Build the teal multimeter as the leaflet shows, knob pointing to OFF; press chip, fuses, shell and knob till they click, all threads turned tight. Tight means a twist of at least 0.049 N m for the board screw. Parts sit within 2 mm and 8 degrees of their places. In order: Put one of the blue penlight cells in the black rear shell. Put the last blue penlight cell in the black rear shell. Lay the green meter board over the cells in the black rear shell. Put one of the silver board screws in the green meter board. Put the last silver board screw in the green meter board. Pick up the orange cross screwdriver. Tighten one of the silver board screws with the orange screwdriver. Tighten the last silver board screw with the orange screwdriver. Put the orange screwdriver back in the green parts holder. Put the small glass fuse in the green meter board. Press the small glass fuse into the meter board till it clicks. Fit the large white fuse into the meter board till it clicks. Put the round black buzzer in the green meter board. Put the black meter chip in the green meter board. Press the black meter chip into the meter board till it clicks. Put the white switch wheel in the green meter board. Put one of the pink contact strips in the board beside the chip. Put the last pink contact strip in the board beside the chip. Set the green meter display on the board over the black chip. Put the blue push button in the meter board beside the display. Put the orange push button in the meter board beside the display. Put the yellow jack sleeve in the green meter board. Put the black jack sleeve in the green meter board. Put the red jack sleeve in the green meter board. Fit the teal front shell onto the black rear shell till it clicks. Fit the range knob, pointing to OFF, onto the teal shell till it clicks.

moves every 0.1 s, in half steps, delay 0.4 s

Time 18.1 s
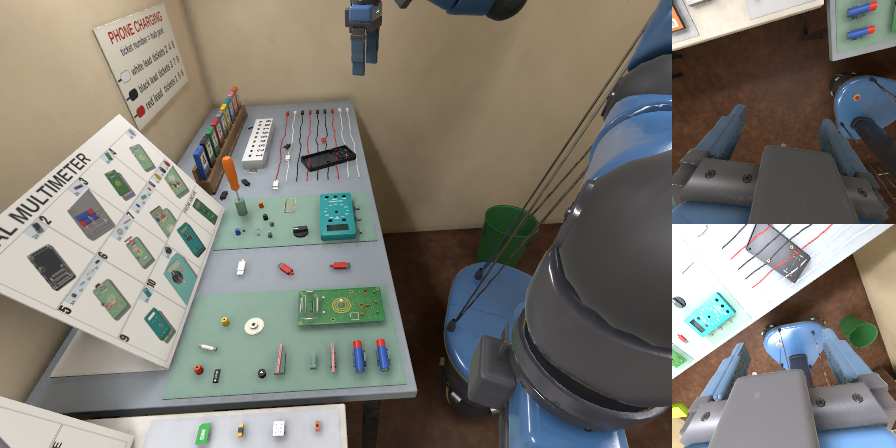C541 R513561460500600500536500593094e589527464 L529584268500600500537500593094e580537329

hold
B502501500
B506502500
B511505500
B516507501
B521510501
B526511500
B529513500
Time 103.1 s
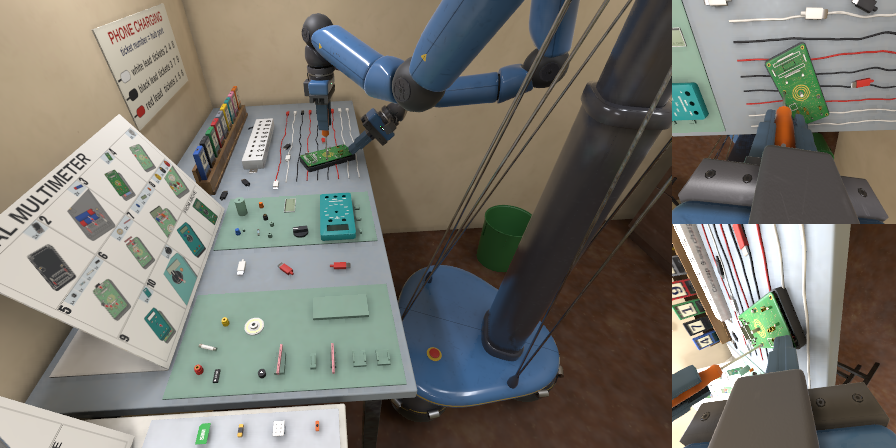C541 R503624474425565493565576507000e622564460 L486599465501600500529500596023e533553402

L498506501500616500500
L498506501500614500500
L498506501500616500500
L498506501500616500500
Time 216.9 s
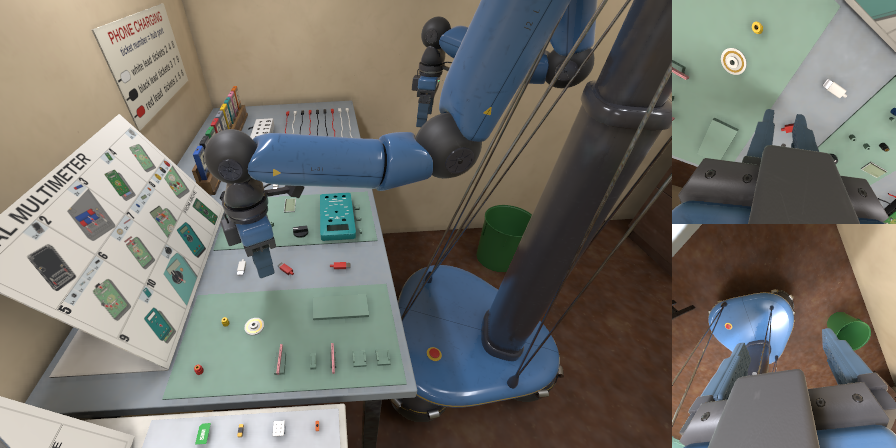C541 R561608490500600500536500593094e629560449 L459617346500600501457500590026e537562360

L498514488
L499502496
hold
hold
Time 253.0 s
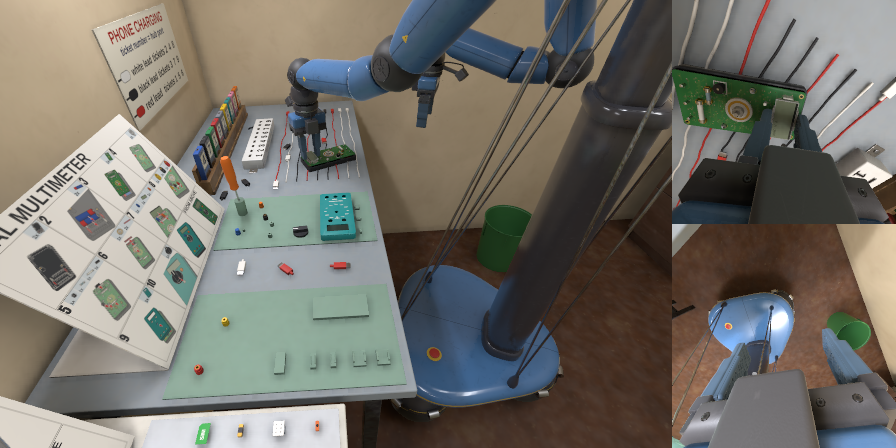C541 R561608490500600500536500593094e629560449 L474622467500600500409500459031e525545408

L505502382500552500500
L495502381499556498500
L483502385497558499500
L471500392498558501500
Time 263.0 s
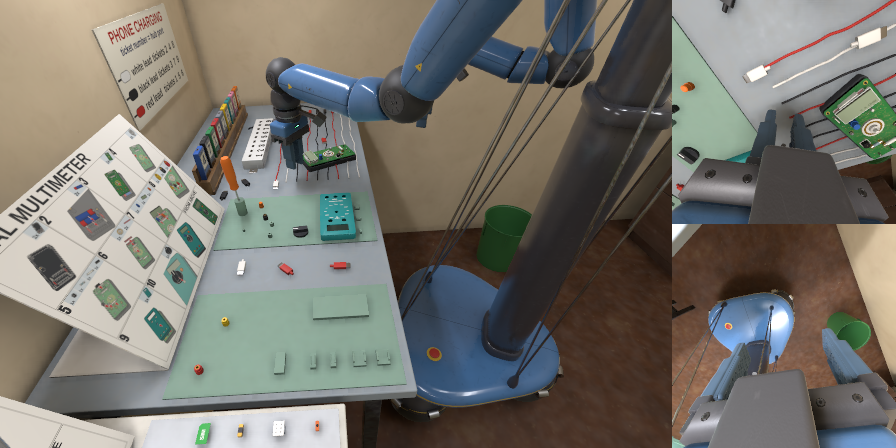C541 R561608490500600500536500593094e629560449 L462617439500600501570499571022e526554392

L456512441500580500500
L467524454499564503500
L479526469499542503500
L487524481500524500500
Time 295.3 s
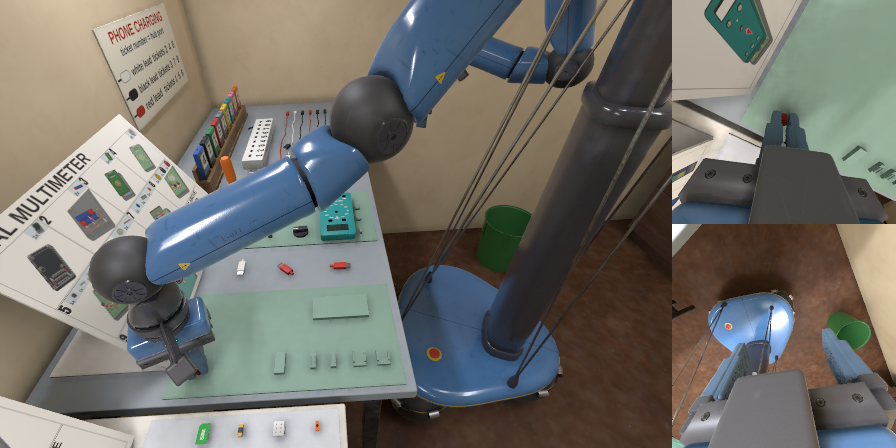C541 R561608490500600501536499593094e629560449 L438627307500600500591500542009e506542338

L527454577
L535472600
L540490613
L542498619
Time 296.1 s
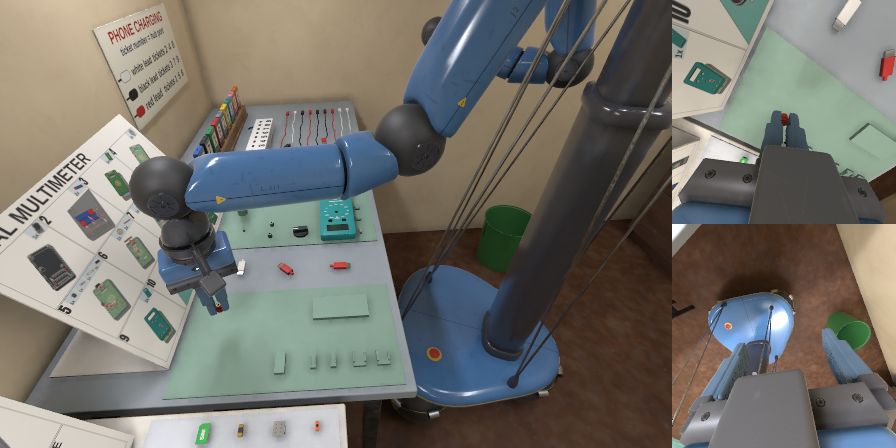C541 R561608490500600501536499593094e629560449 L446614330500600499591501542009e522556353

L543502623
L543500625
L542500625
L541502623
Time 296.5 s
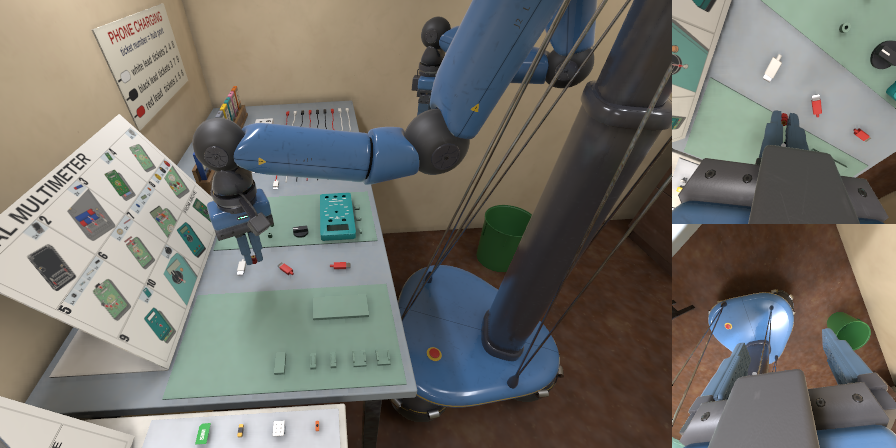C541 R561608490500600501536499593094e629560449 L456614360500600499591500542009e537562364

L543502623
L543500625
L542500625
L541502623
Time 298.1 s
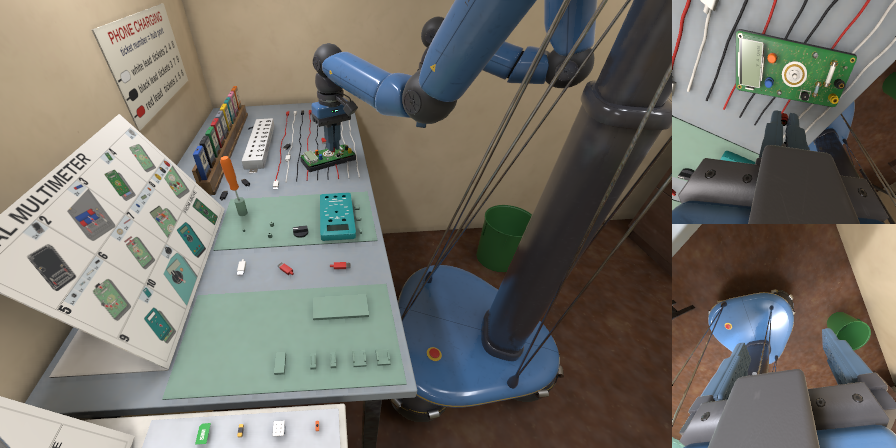C541 R561608490500600501536499593094e629560449 L492614465500600499591500542009e538555400

L505514513
hold
L500500500
hold
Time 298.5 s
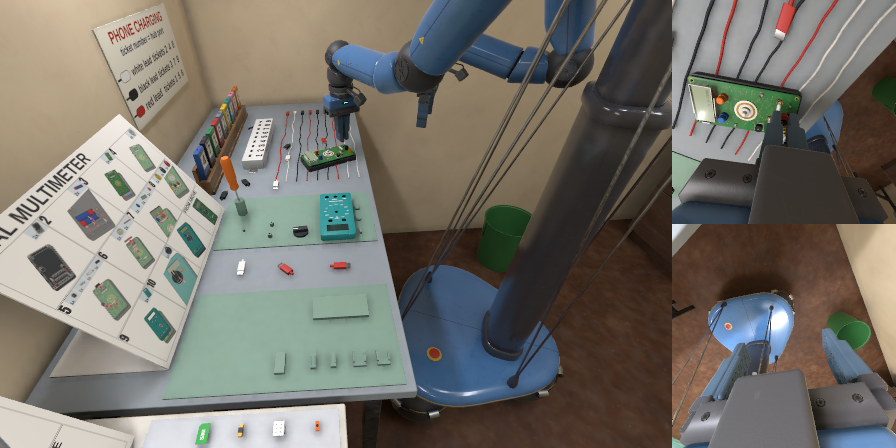C541 R561608490500600501536499593094e629560449 L498619484500600499591500542009e535546415

hold
hold
L500502500
L500504500
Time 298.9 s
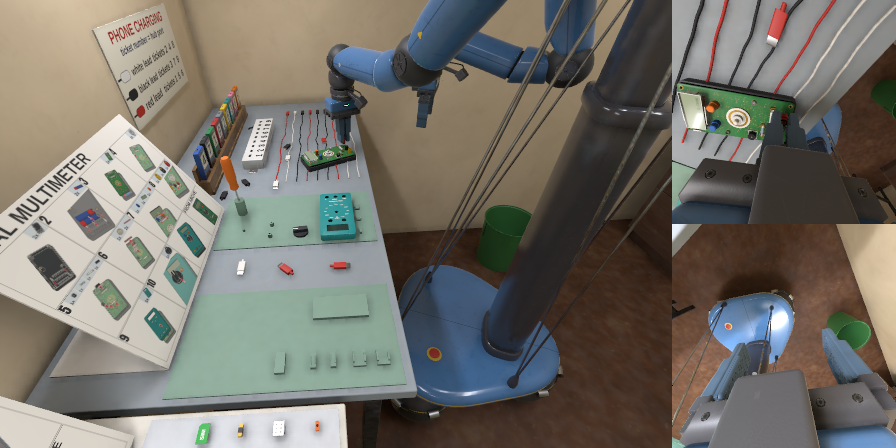C541 R561608490500600501536500593094e629560449 L499620485500600500591500542009e535545415

L500508500
L500510500
L500512500
L501510497
L499506498
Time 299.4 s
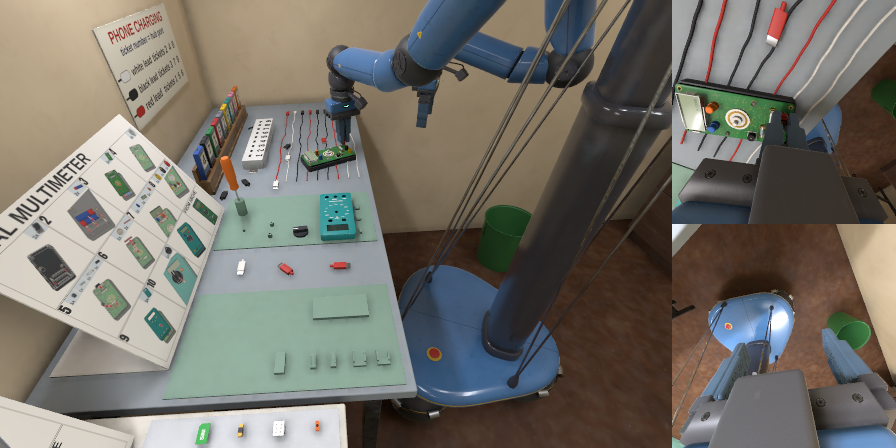C541 R561608490500600501536499593094e629560449 L499621485500600500591500542009e535545416

L500504500
hold
hold
L500500500500500500504
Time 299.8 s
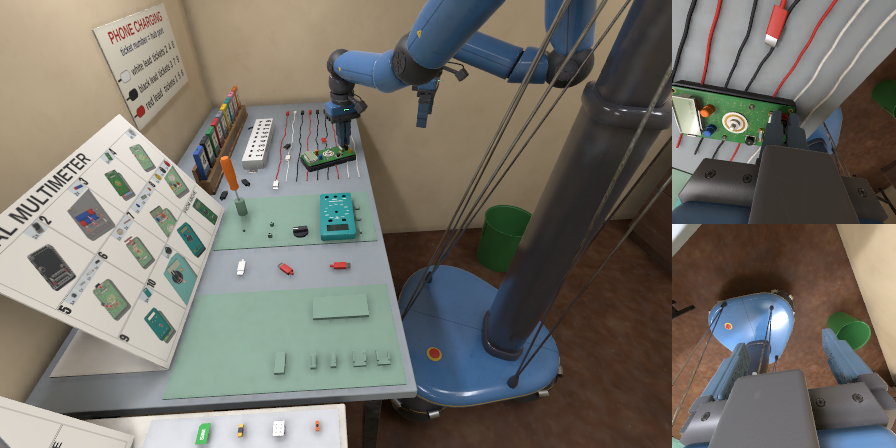C541 R561608490500600500536500593094e629560449 L499623484500600500591500542009e535545416

hold
hold
hold
hold
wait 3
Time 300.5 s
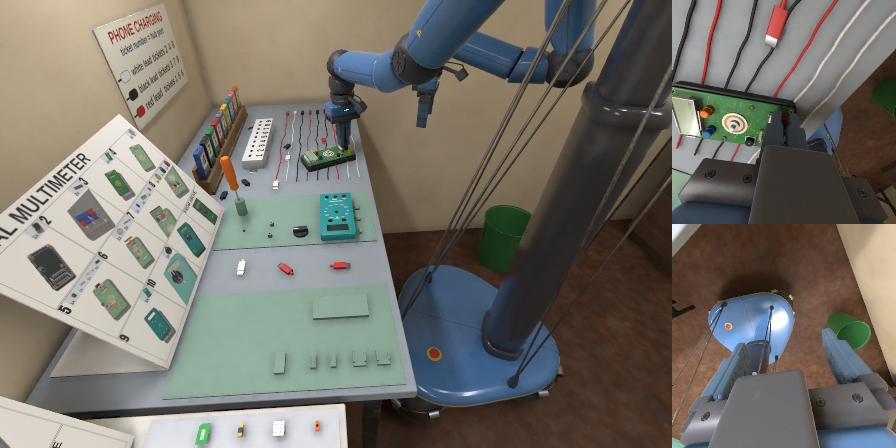C541 R561608490500600500536500593094e629560449 L499623485500600500591500542009e535545416

L501488496500498500500
L500476489500492500540
L499470473500476500540
L497470455500456500540
L495482430500436500540
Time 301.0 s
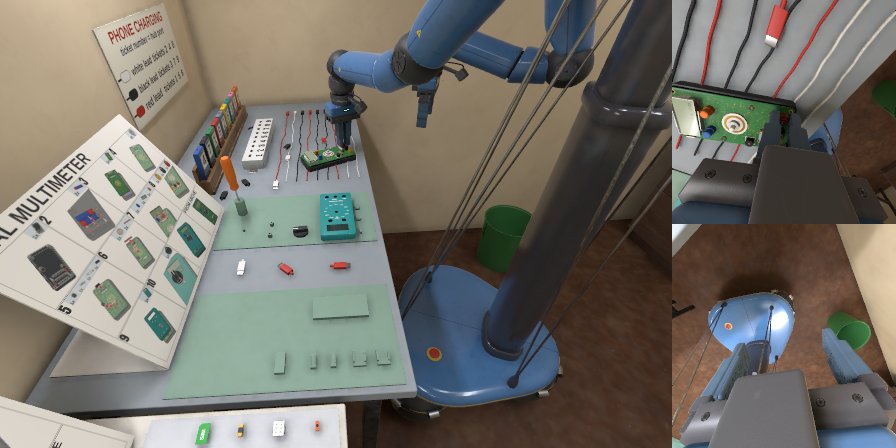C541 R561608490500600500536500593094e629560449 L499622484500600500590500543013e535545416

L492494412500418500538
L493500401499406498500
L493502396497402499500
L493502394498400501500
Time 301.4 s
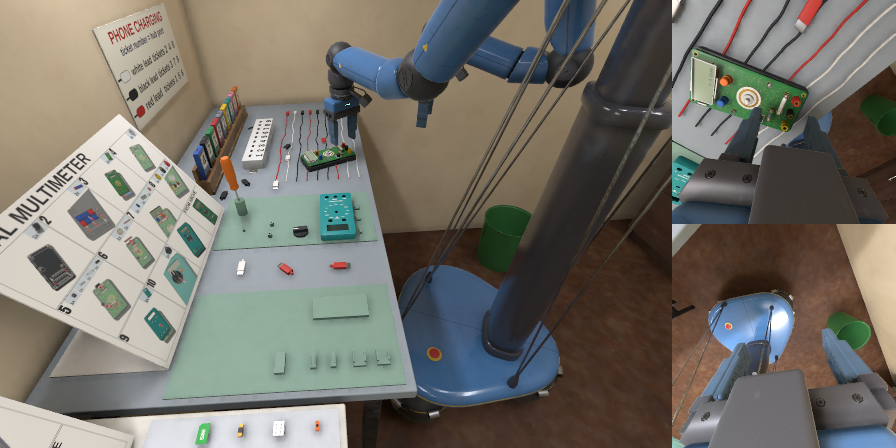C541 R561608490500600500536500593094e629560449 L498616475500600500573500569070e538553406

L493500394500400500500
L493500394500400500500
L493502394497402499500
L493502394497402499500
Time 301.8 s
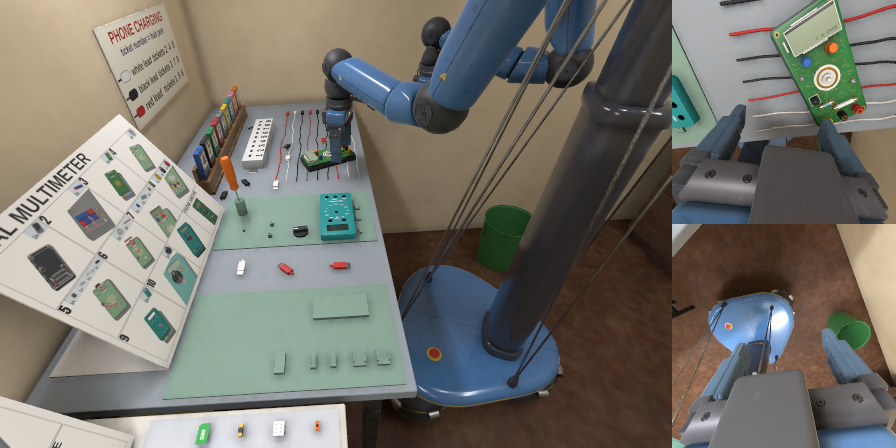C541 R561608490500600500536500593094e629560449 L497616455500600500517500598094e543559393

L493500394500402500500
L493500396498402501500
L493502401498406501500
L494512415498420501500
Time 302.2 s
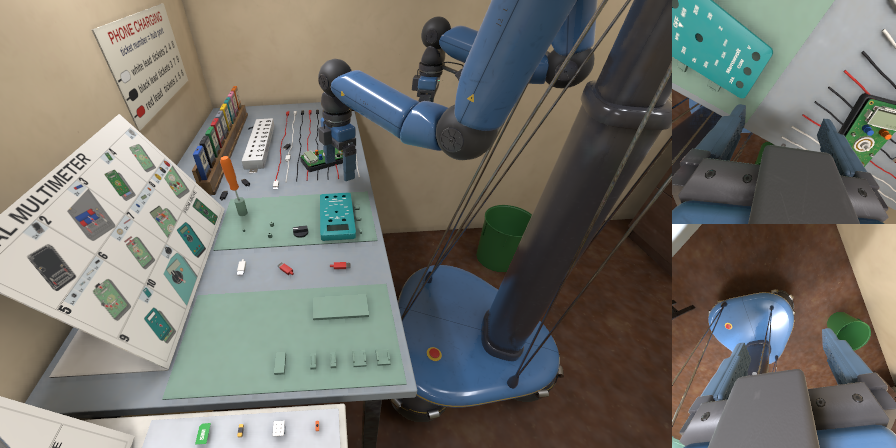C541 R561608490500600500536500593094e629560449 L495616432500600500444500583094e550564377

L495524432498436501500
L495530455498456501500
L498528475500476500500
L499516490500490500500
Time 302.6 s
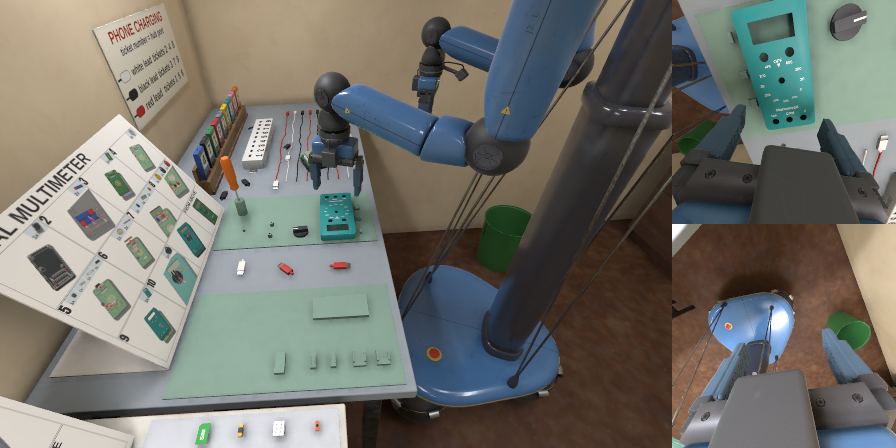C541 R561608490500600500536500593094e629560449 L493617407500600501402500519094e561566365

hold
hold
hold
hold
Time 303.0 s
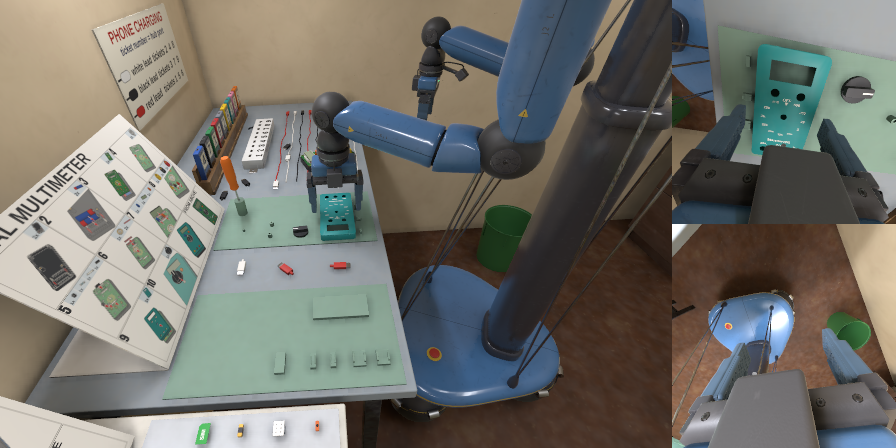C541 R561608490500600500536500593094e629560449 L493623401500600501400500496094e564566364

L500502500
L500508500
L500516500
L500518500
L500516500
L500510500
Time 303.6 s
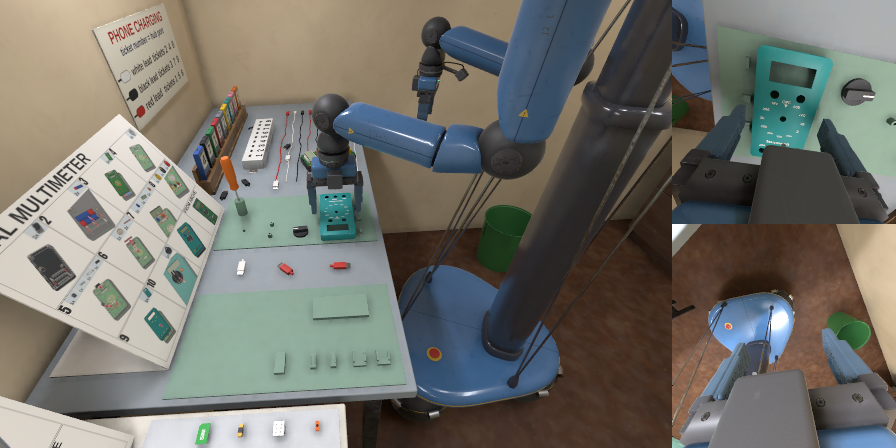C541 R561608490500600501536499593094e629560449 L493623401500600500400500496094e564566364

L500504500
hold
L500500500500500500472
hold
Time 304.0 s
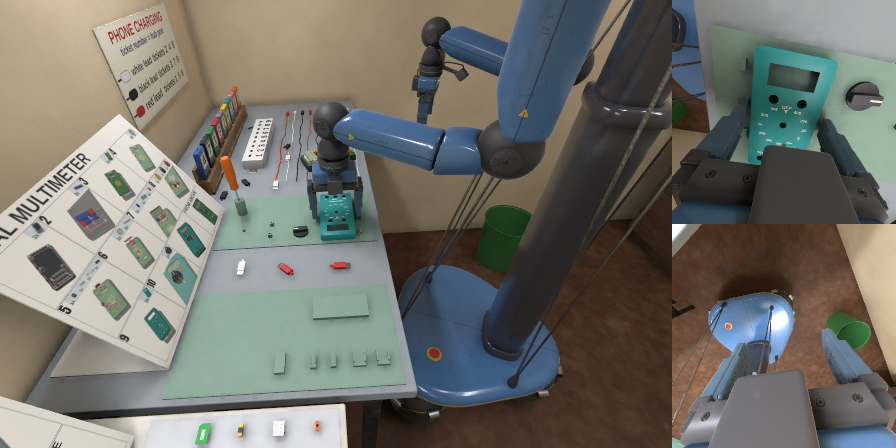C541 R561608490500600501536499593094e629560449 L493627401500600500400500496094e564566364

hold
hold
hold
hold
hold
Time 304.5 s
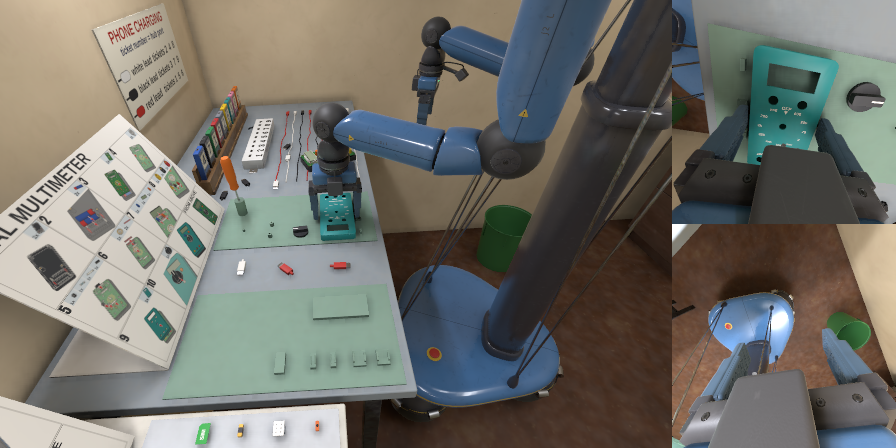C541 R561608490500600501536499593094e629560449 L493627401500600500400500496080e564566364

hold
L501488502
L501474508500504500500
L499456528500514500500
L494442551500524500500
L491452577500536500500
L490470599500546500500
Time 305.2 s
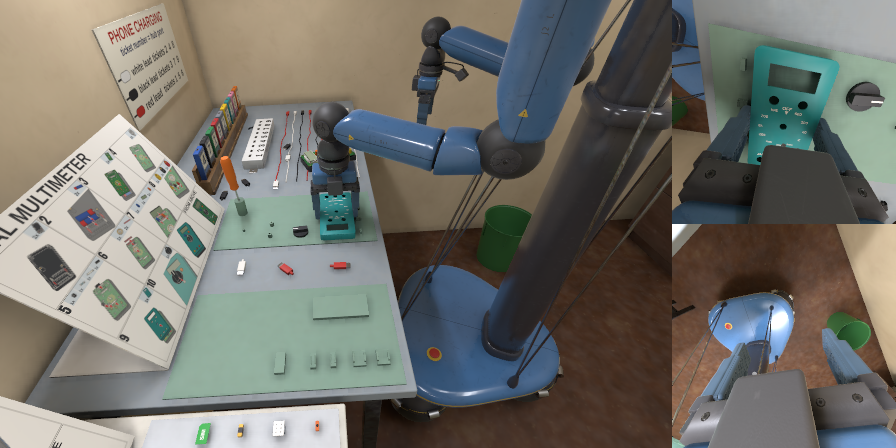C541 R561608490500600501536499593094e629560449 L493626401500600500400500496079e564566364

L489486614499554498500
L488496623499558498500
L487498627502560499500
L488498625503558501500
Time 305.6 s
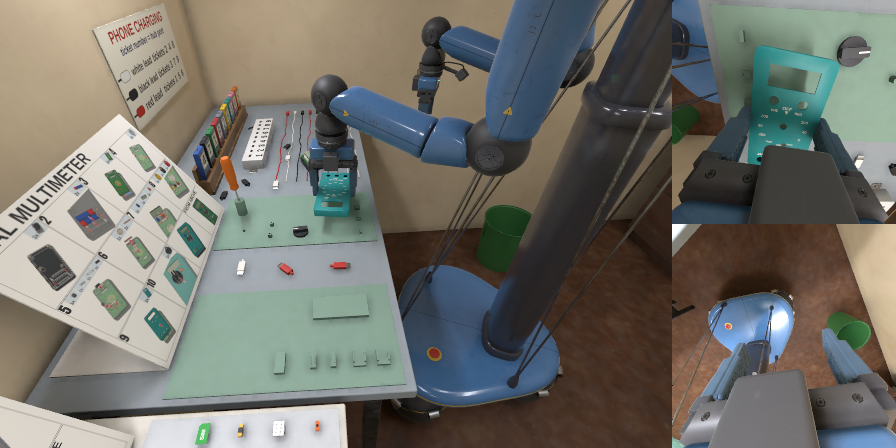C541 R561608490500600501536499593094e629560449 L491615414500600500402500519079e555566370

L488500625503558501500
L489500620502558499500
L490500605502550499500
L491504584502540499500
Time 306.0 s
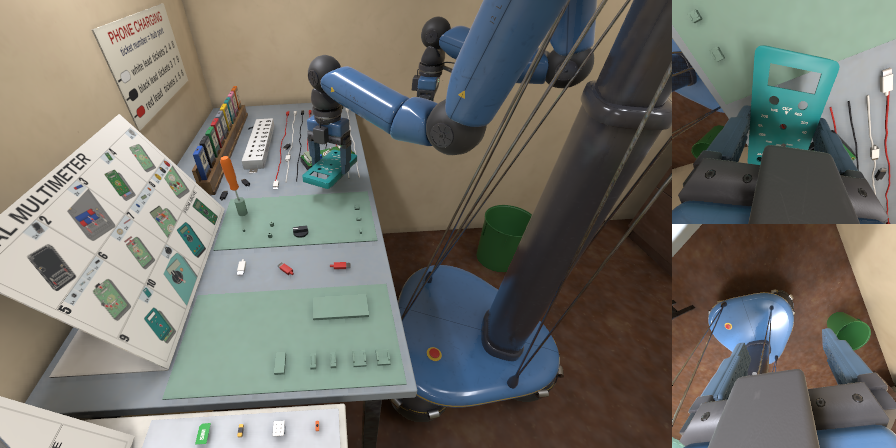C541 R561608490500600501536499593094e629560449 L489614438500600499416501554079e545563382

L494518555502526499500
L496532531503516501500
L498536513
L499528503
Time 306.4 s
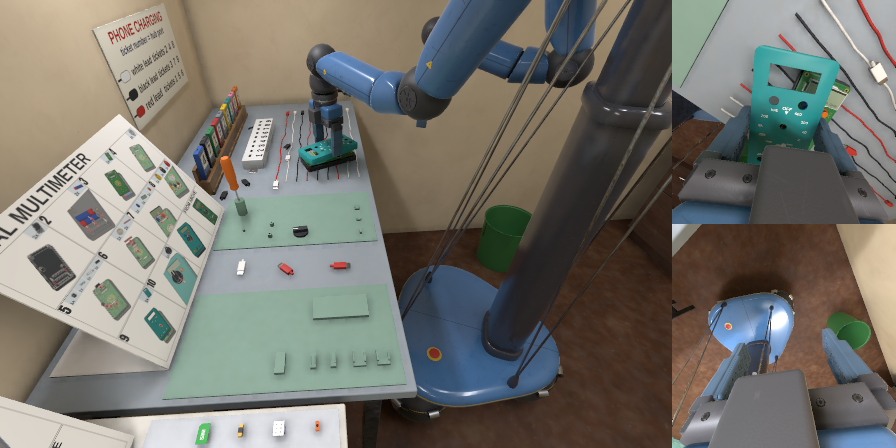C541 R561608490500600501536499593094e629560449 L487615464500600499446501584079e535554401

L498514501500500500500
hold
hold
L501500497
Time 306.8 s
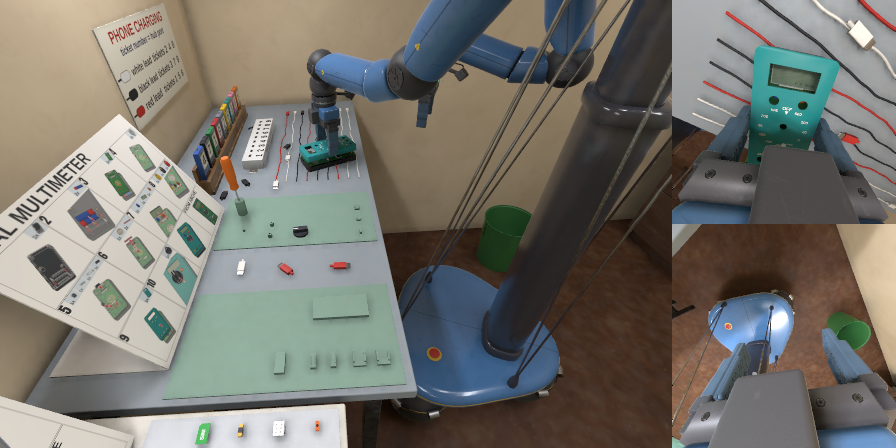C541 R561608490500600501536499593094e629560449 L486620473500600500458500591079e532549408

hold
hold
hold
L500502500
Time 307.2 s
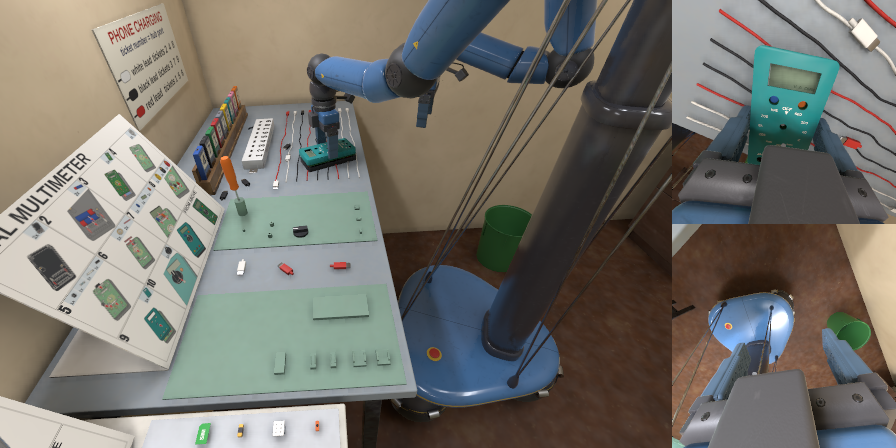C541 R561608490500600500536500593094e629560449 L486622473500600500458500591079e531548409

L500504500
L500504500
L500506500
L500506500
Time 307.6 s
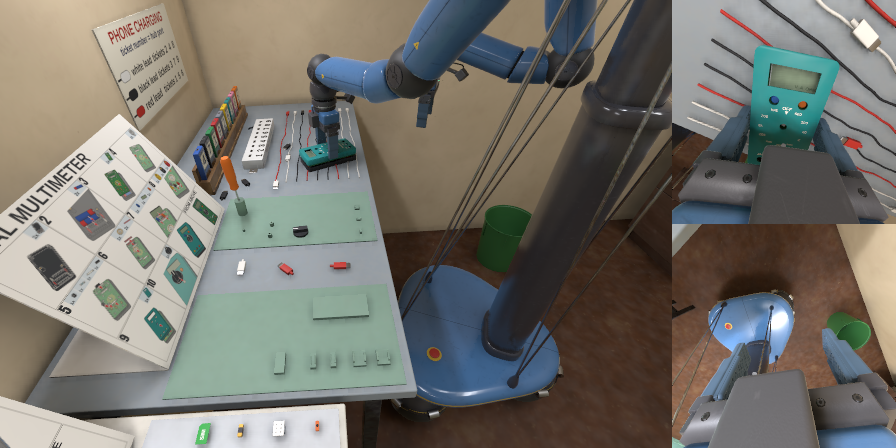C541 R561608490500600501536499593094e629560449 L486622473500600500458500591079e531548409

hold
hold
L502504499
L502502499
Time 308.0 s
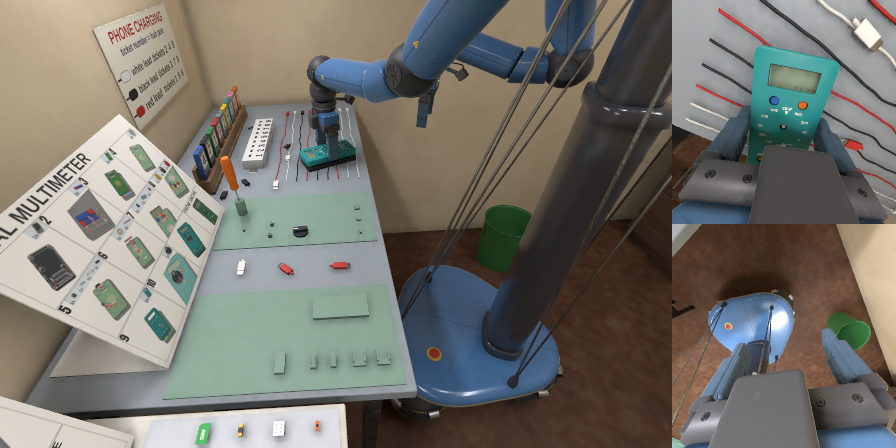C541 R561608490500600501536499593094e629560449 L486623473500600500458500591079e531548409

L502498499
L502496499
hold
hold
L500500500
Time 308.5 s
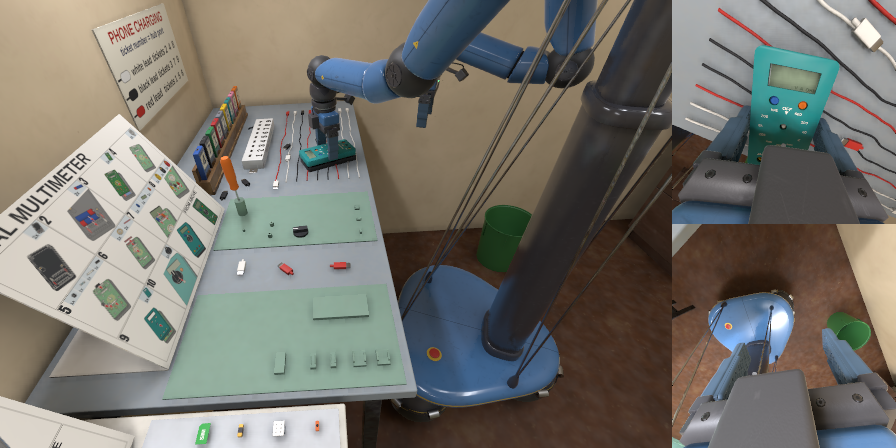C541 R561608490500600500536500593094e629560449 L486623473500600500458500591079e531548409

hold
L500504500
L500506500
L500504500
L500506500
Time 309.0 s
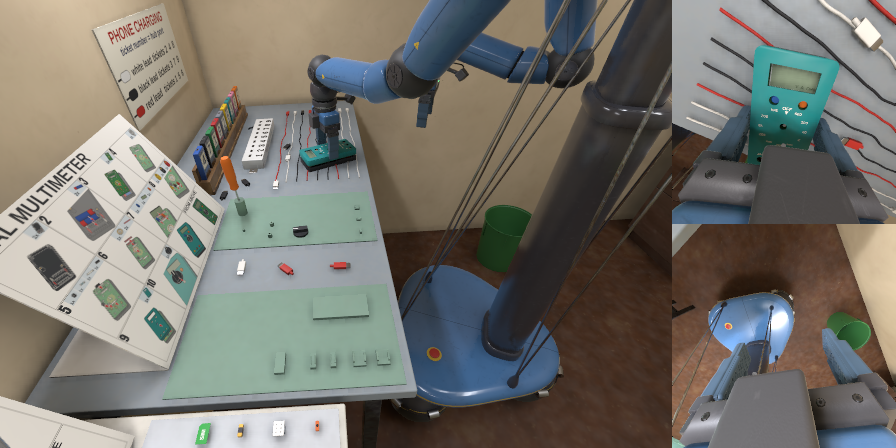C541 R561608490500600501536500593094e629560449 L486623473500600500458500591079e531548409

hold
hold
L500502500
L500500500
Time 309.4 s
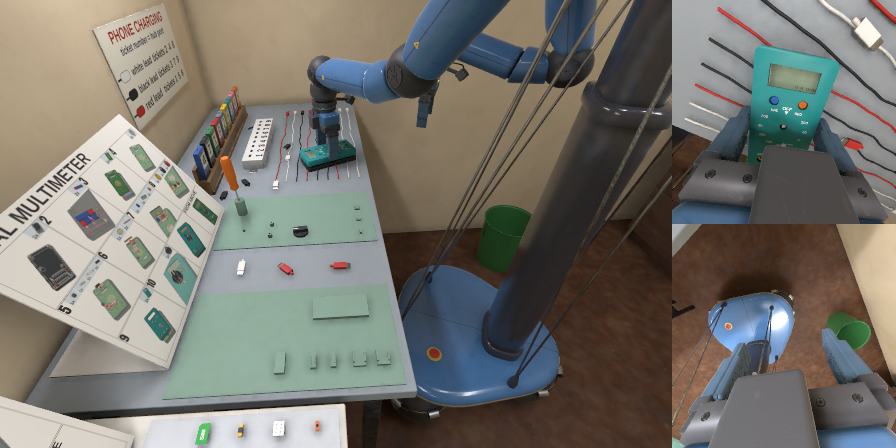C541 R561608490500600501536499593094e629560449 L486623473500600501458499591079e531548409

L500498500
L500496500
hold
hold
hold
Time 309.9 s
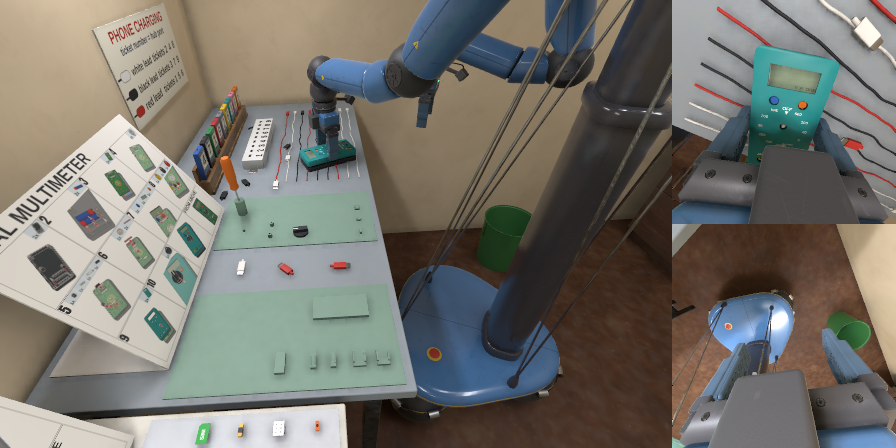C541 R561608490500600501536499593094e629560449 L486623473500600500458500591079e531548409

L500502500
L500504500
L500504500
L500504500
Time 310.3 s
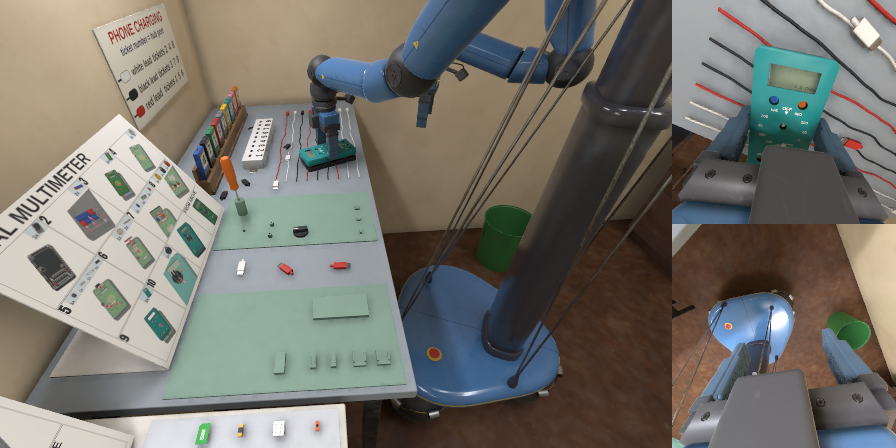C541 R561608490500600501536499593094e629560449 L486623473500600500458500591079e531548409

hold
hold
hold
L499500498
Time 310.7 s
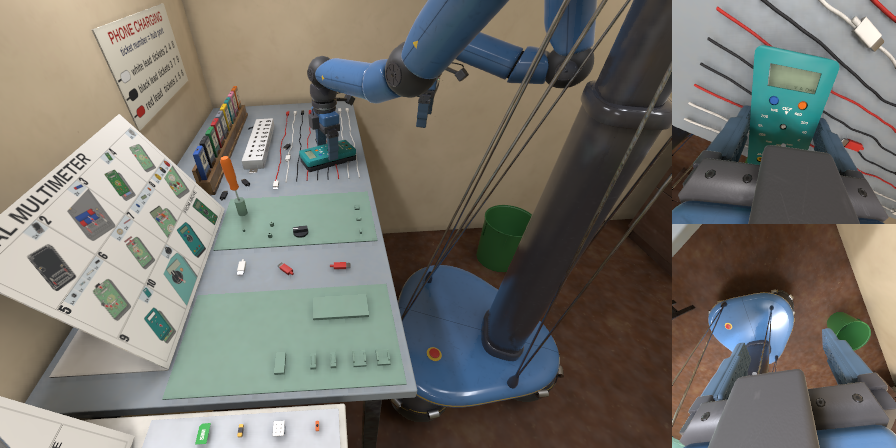C541 R561608490500600500536500593094e629560449 L486624473500600500458500591079e531548409

hold
L502500499
hold
hold
L501498502
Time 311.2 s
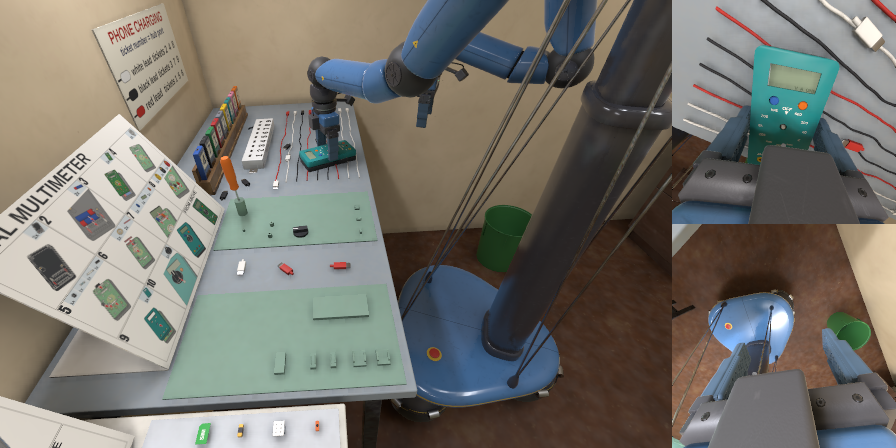C541 R561608490500600500536500593094e629560449 L486624473500600500458500591079e531548409

hold
L498500501
L499500498
hold
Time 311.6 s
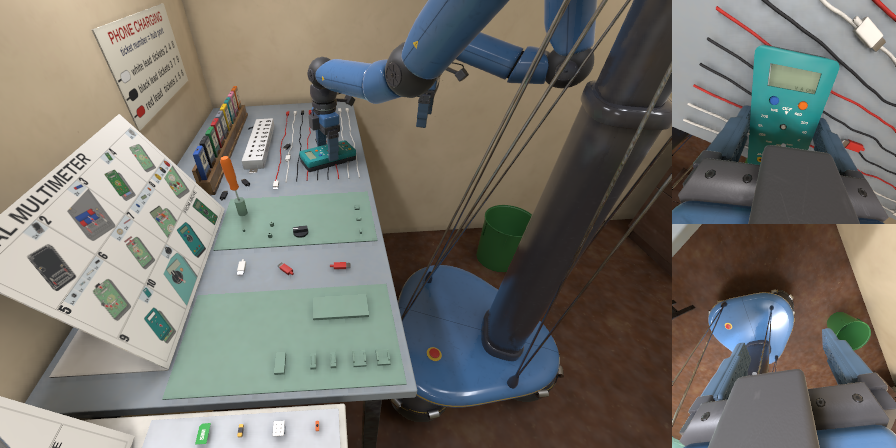C541 R561608490500600501536500593094e629560449 L486624473500600500458500591079e531548409

hold
L500504500
L500508500
L502510499
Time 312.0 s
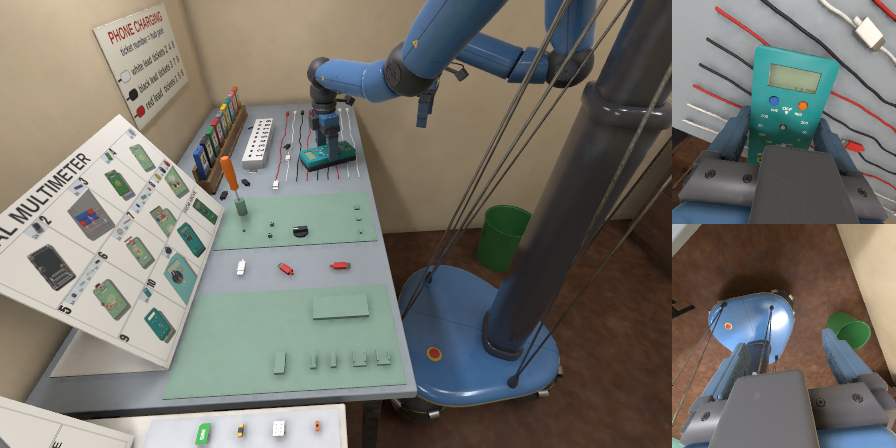C541 R561608490500600500536500593094e629560449 L486624473500600500458500591079e531548409

L502514499
L502518499
L502520499
L501522497
